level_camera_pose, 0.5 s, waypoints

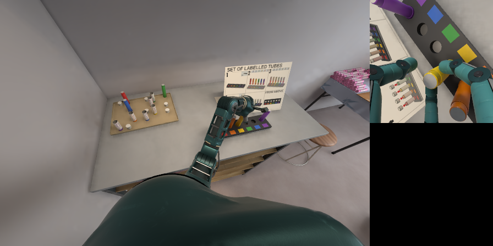R 328 525 442, 44 87 24, -76 50 -43, 33, tips 0 -32 153, 18 11 153, -18 11 153. Base. Head -18 53. Camera 641, 0 80 59, 100 0 0
R582631361544587524424550457033t500500500i500500500m500500500 B500500500 E500500

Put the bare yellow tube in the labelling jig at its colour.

R582634360544587524424550457019i493496497m506496497
